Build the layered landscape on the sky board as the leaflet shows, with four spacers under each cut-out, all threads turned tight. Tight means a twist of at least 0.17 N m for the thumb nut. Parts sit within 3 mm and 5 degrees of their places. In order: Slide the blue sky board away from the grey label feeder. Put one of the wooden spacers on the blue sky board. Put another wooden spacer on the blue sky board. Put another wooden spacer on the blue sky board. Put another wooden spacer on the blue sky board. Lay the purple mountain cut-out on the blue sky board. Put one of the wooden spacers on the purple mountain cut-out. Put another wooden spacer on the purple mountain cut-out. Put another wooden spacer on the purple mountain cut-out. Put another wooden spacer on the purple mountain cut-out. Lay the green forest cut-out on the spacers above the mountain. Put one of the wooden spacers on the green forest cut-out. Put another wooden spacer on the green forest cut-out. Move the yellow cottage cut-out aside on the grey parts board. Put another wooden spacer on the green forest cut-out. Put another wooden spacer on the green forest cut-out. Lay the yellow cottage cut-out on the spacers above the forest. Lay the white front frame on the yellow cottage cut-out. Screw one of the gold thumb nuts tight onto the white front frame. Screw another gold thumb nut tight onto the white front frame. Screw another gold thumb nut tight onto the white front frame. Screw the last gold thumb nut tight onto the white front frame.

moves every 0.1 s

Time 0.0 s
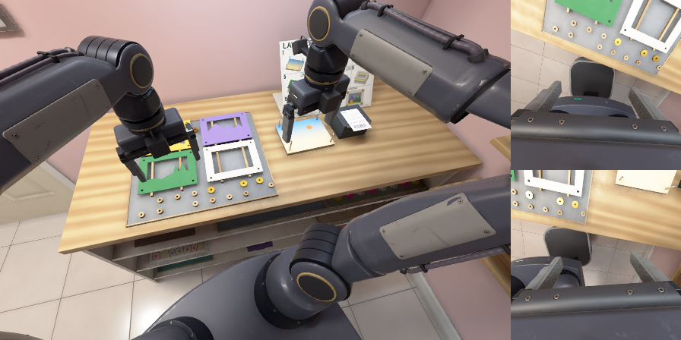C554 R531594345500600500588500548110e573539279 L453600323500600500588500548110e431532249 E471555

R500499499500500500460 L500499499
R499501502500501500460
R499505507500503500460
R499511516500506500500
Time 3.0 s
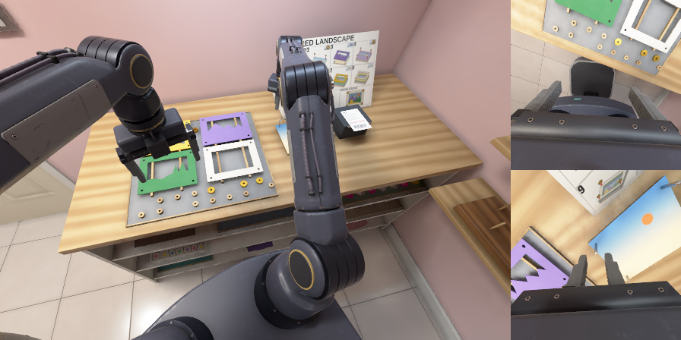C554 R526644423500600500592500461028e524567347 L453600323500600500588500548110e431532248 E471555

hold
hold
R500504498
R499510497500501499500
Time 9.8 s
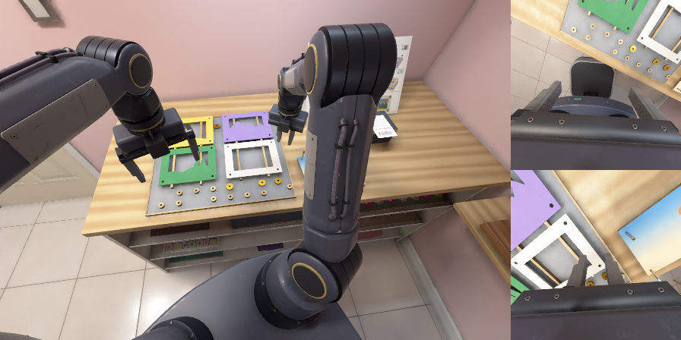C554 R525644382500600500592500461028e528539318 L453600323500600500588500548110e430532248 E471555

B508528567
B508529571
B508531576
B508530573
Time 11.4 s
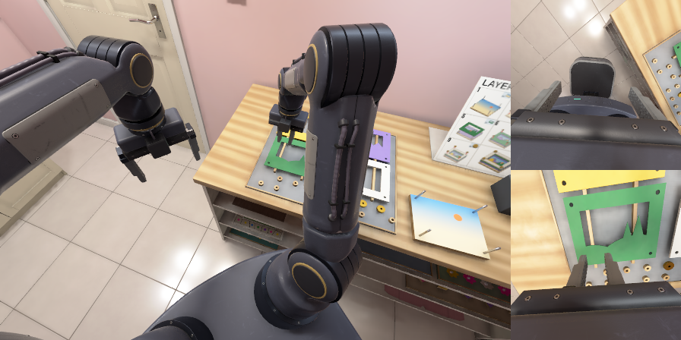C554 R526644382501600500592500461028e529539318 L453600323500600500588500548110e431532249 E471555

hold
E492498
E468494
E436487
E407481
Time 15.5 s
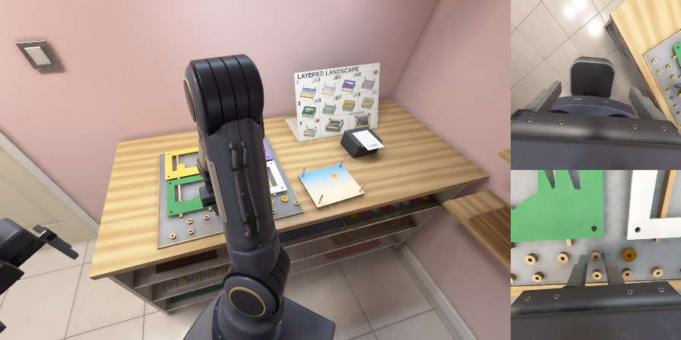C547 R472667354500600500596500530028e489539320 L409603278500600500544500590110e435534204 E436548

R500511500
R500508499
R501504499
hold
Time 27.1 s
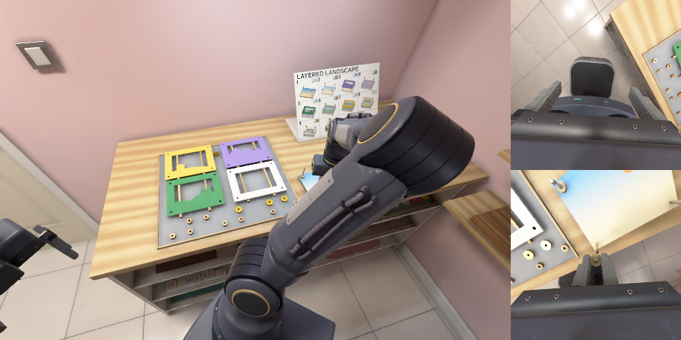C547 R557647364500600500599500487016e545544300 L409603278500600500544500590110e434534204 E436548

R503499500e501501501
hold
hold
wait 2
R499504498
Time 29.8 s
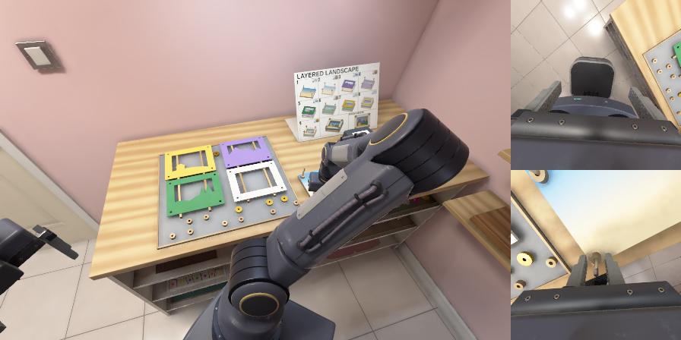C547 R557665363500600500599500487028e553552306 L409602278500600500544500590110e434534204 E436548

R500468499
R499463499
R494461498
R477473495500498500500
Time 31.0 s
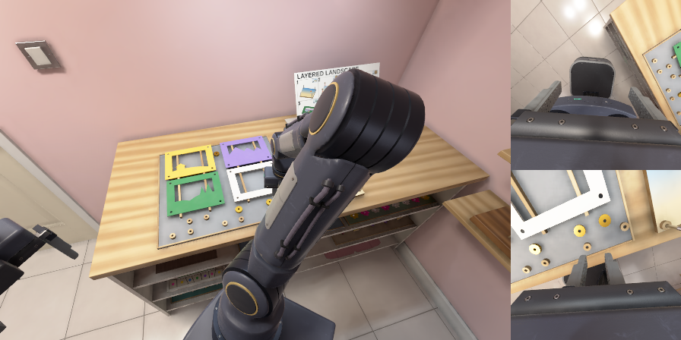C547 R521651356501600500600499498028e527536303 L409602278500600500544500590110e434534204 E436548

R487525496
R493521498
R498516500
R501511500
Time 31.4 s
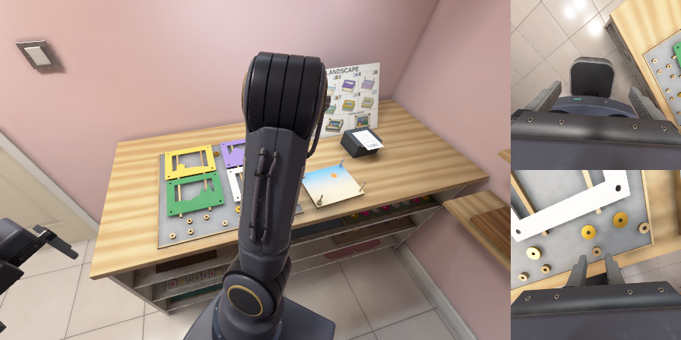C547 R515662355500600500600500499028e507536316 L409602278500600500544500590110e435534204 E436548

hold
R501500499
hold
hold
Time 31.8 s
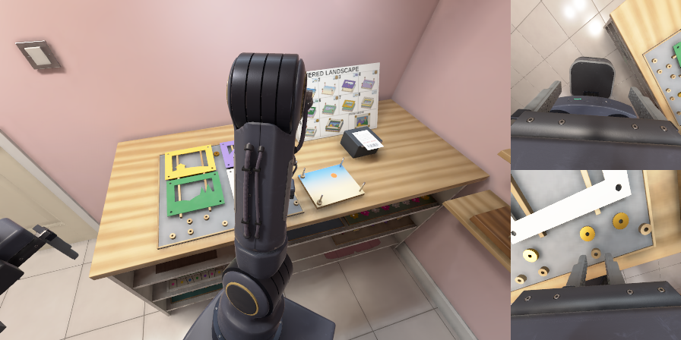C547 R516663355500600500600500499028e504537318 L409602278500600500544500590110e434534204 E436548

R500503499
R500507498
R501511498
R501513499
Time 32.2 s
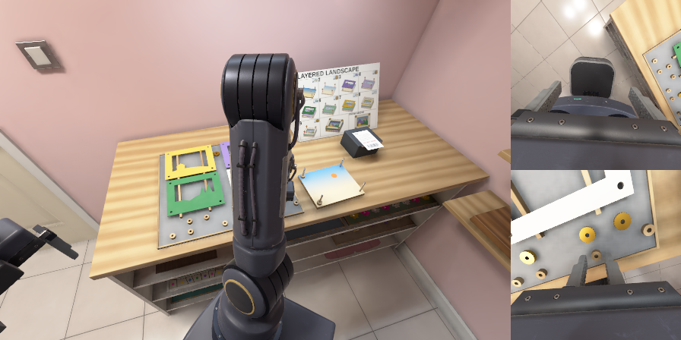C547 R516666355500600500600500499028e501538322 L409602278500600500544500590110e434534204 E436548

R501512499
R501509498
R500504499500500500500
R500500499
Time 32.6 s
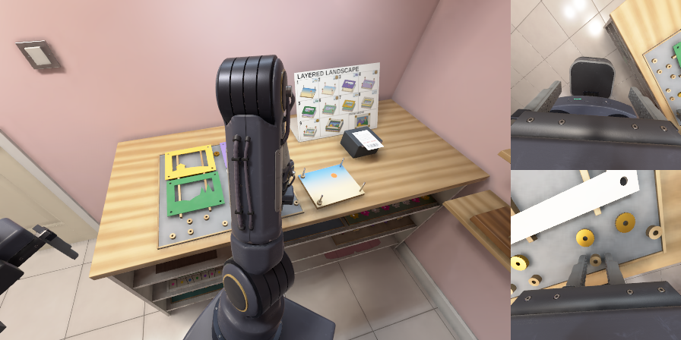C547 R516671355500600500600500499028e499541327 L409602278500600500544500590110e434534204 E436548

hold
R501499499500500500472
hold
R500499499
hold
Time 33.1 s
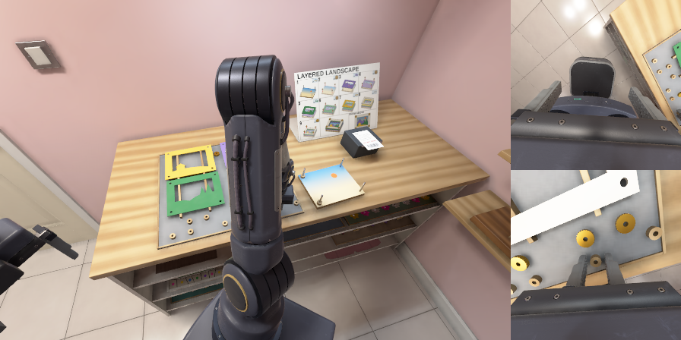C547 R516671355500600500600500499023e499541327 L409602278500600500544500590110e434534204 E436548

hold
hold
hold
hold
R500493499
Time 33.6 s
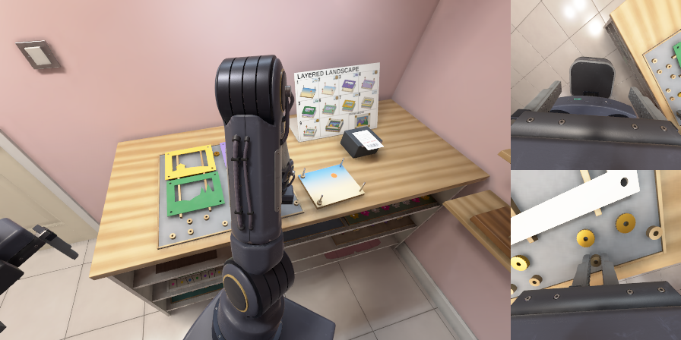C547 R516670355500600500600500499016e499541327 L409602278500600500544500590110e434534204 E436548

R500485499
R500477499
R500472499500500501500e539487464
R501471499e563492459
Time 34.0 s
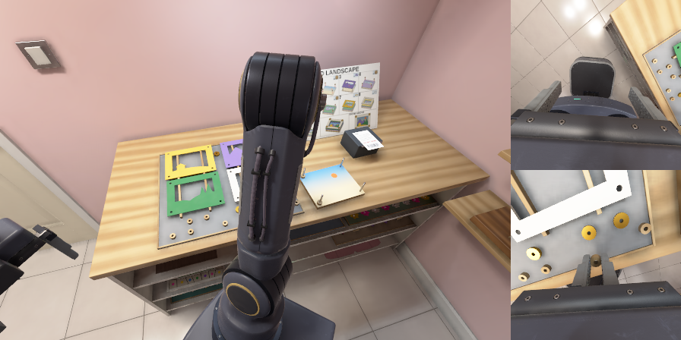C547 R515660355499600500600501499016e508536315 L409602278500600500544500590110e435534204 E436548

R511468505e563499463
R522464514500501499500e544503471
R530473520500503499500e514502491
R534487524499504499500
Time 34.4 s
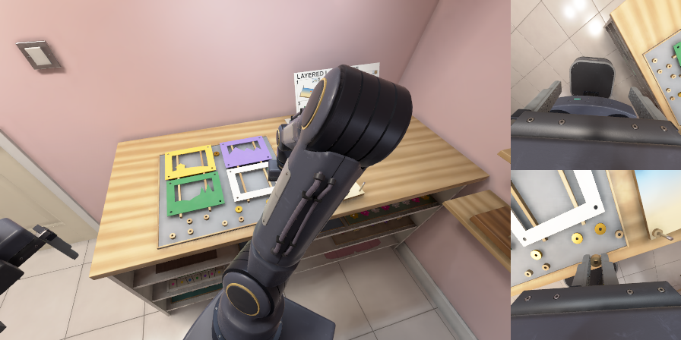C547 R525648362499600500600501496016e526536304 L409602278500600500544500590110e434534205 E436548

R531493523499503500500e449496532
R525496519501502499500e437501537
R522499516e447508538
R521501514501501500500e467513535
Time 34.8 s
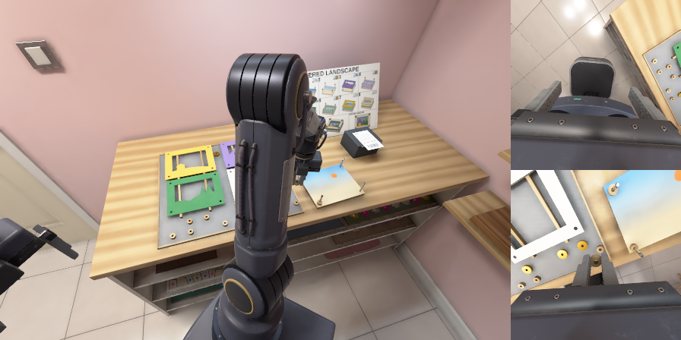C547 R536647370500600499600500493016e504537319 L409603278500600500544500590110e435534204 E436548

R522499516501502500500
R531499522500503500500
R539500528500503500500
R543500531500503500500
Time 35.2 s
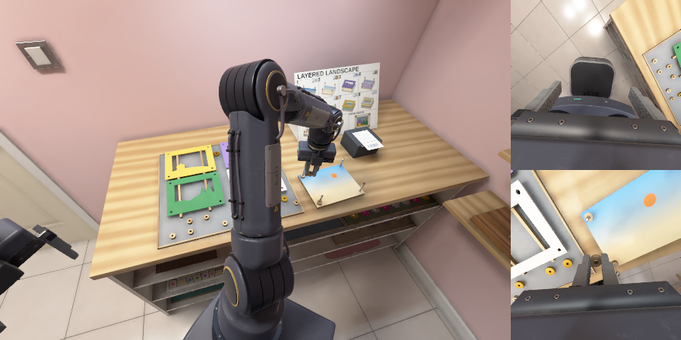C547 R550648381500600499599500489016e500546335 L409603278500600500544500590110e434534204 E436548

R544499530501504500500
R544499530501504500500
R544499530501504500500
R543499531501504500500
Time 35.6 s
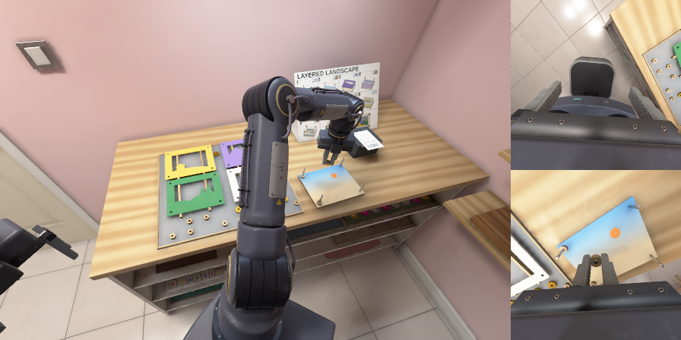C547 R569648395499600499599500483016e508561350 L409603278500600500544500590110e434534204 E436548

R543498531501504499500
R540499528501503499500
R536499525501503500500
R526499517
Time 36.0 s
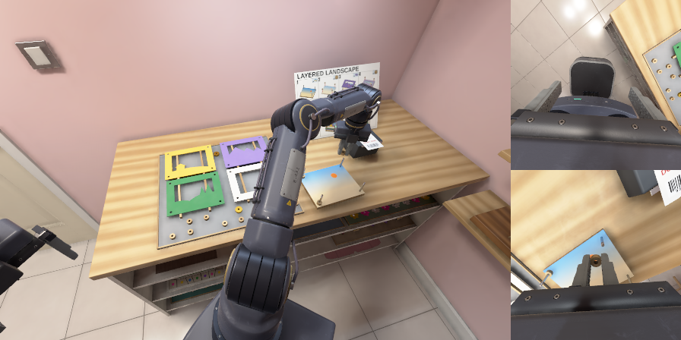C547 R585648407499600499598501479016e523577358 L409602278500600500544500590110e434534204 E436548

R516498510
R506498504501501499500
hold
hold
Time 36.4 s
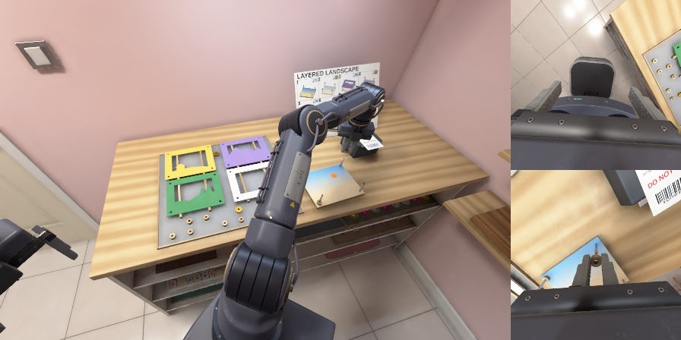C547 R588648408500600500598500478016e528582358 L409602278500600500544500590110e434534204 E436548

hold
R500504498
R500509498
R500513498e497509505
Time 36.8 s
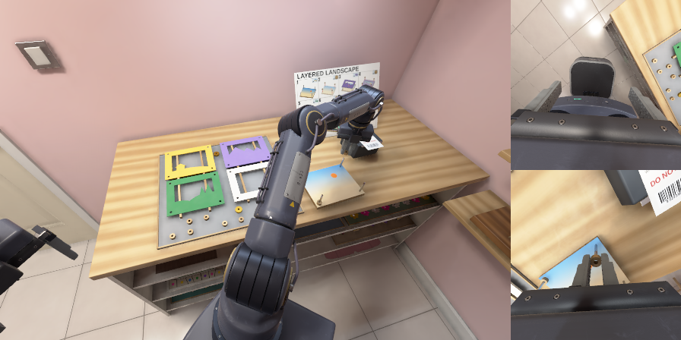C547 R588650408500600500598500478016e528582359 L409602278500600500544500590110e434534204 E436548

R500514497e498508505
R500513498
R501511498
R500514499
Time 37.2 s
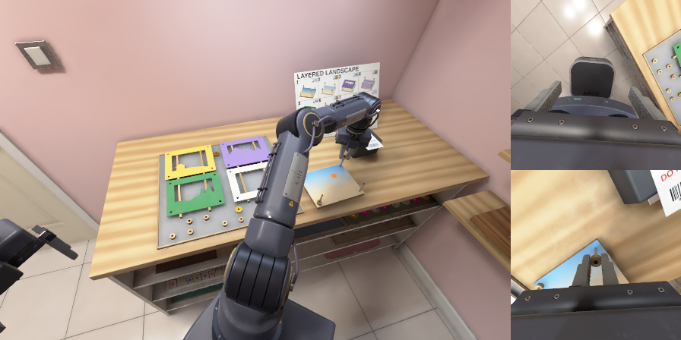C547 R588656408500600500598500478016e527585360 L409602278500600500544500590110e434534204 E436548

R500517499
R500520499
R501522499
R500517498
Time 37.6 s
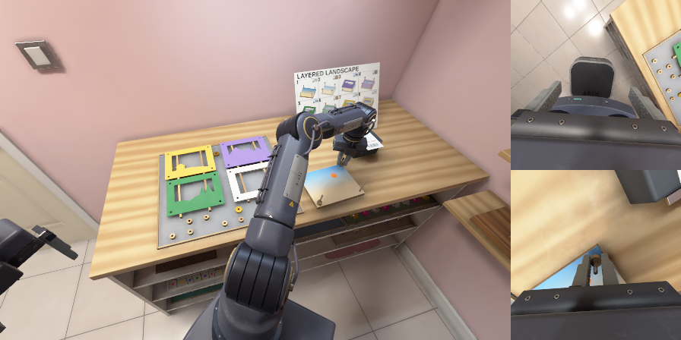C547 R588666408500600500598500478016e527588361 L409602278500600500544500590110e434534204 E436548

R500512498500500500512
hold
hold
R500499499
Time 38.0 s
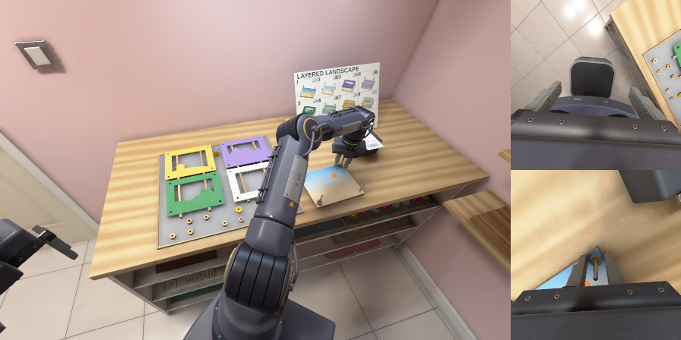C547 R588668408500600500598500478028e528590362 L409602278500600500544500590110e434534204 E436548

hold
hold
R500493499
R500485499
R501474499
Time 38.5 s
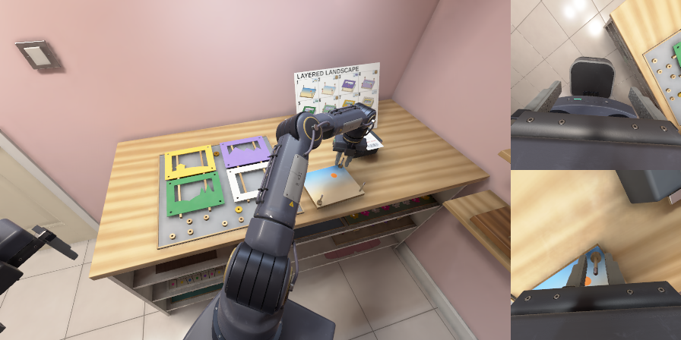C547 R588664408500600500598500478028e527588361 L409602278500600500544500590110e434534204 E436548

R500465499
R497460497
R490461493500500500497
R476474485500499500497e472471494
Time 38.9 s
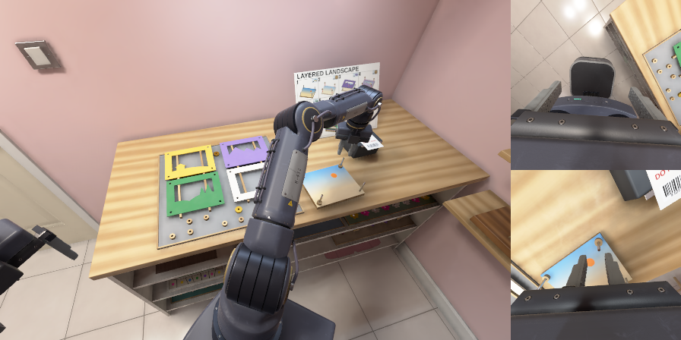C547 R585648406500600500598500478028e525579358 L409602278500600500544500590110e434534204 E436548

R463489476500497500500
R456497472500497500500
R455499471499497500500
R454499470499497500500
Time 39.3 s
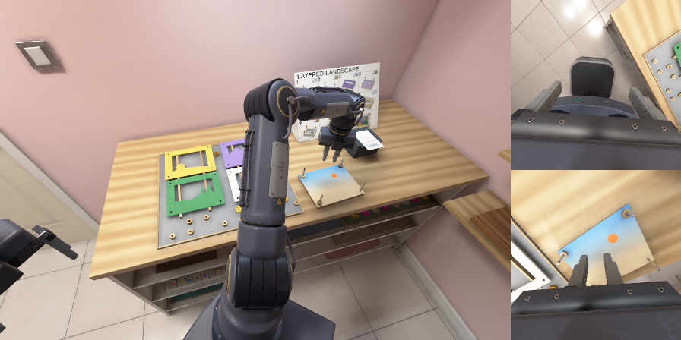C547 R566646395500600500599500483025e508563352 L409602278500600500544500590110e434534204 E436548

R455499471499497500500
R455499471499497501500e478470471
R456499472499497500500e482472468
R455499471500497500500e488472463
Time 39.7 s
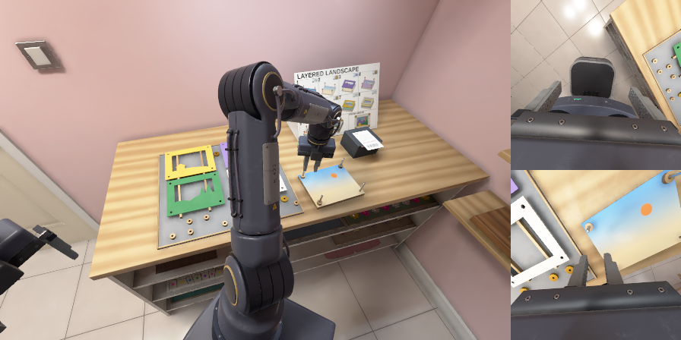C547 R546647383500600500599500487025e499549338 L409603278500600500544500590110e434534204 E436548

R455499471500497500500
R457499472499497500500e510475457
R456499472499497501500e535476450
R457500472499497501500e562484450
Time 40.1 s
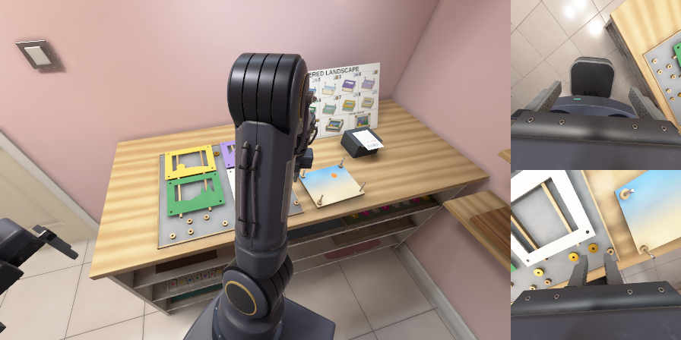C547 R527646371500600500600500492025e505537318 L409602278500600500544500590110e435534204 E436548

R458500473e566495460
R457499474500497500500e550502471
R457498473e530503481
R456499472500497500500e517502489
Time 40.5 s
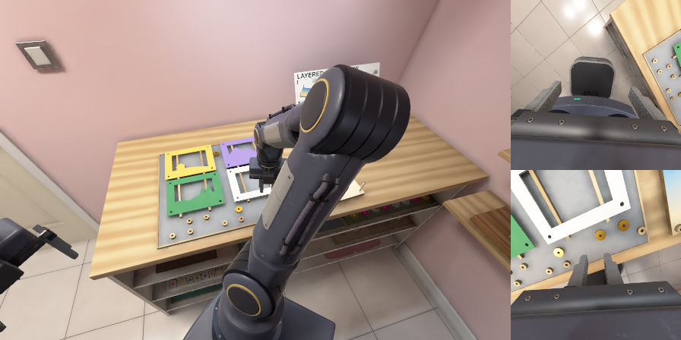C547 R510647361500600500600500495025e526536304 L409602278500600500544500590110e434534204 E436548

R457501472500497500500
R461509474500498500500
R465518477500498501500
R475526484499498501500
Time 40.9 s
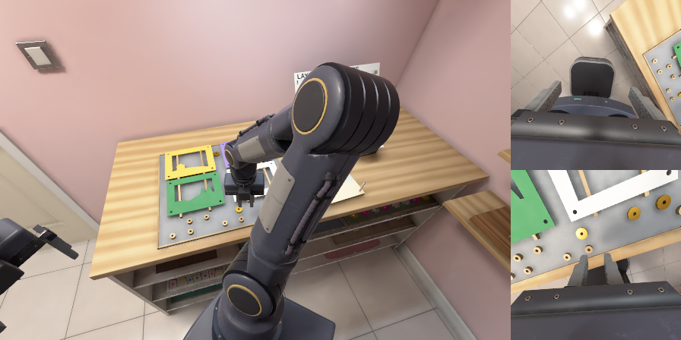C547 R491652350500600500600500500025e524536306 L409603278500600500544500590110e434534204 E436548

R485531490
R493527495
R499518498
R501509499
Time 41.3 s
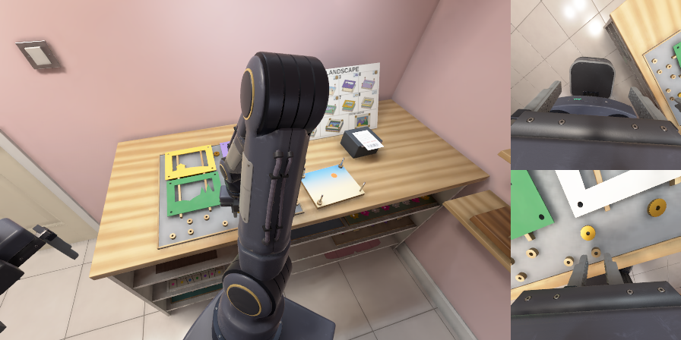C547 R488663348500600499600500501025e508536315 L409603278500600500544500590110e435534204 E436548

hold
R501500499501500500500
hold
hold
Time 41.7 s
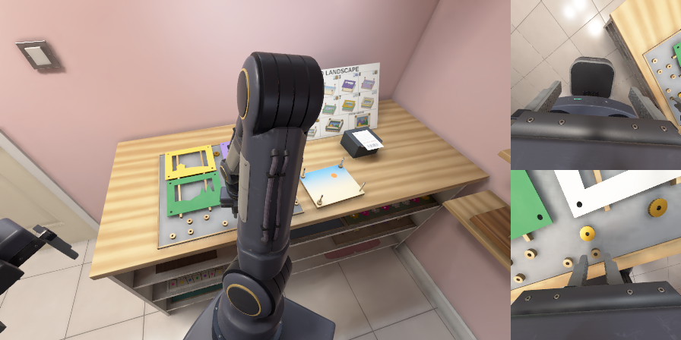C547 R488663348500600500600500501025e507536315 L409603278500600500544500590110e434534204 E436548

R500502499
R500506499
R500511499
R500513499
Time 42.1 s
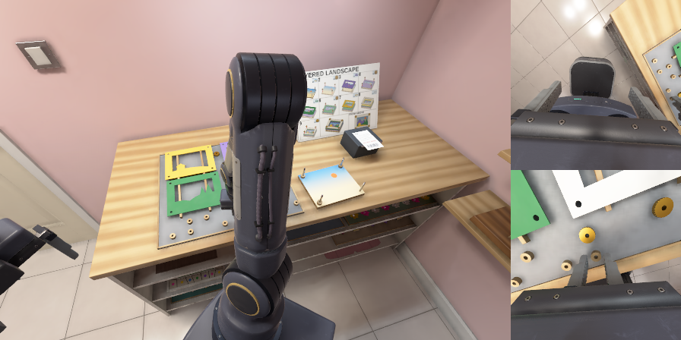C547 R488667348500600500600500500025e503537318 L409603278500600500544500590110e434534204 E436548

R501511499
R501508499
R501504499
hold
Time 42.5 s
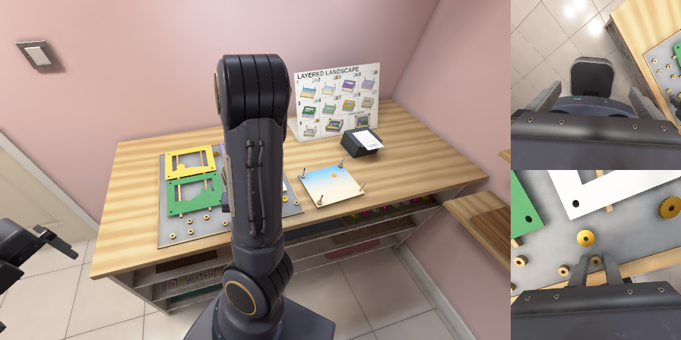C547 R488670348500600500600500501025e499538322 L409603278500600500544500590110e434534204 E436548

hold
R500499499500500501475
hold
hold
hold
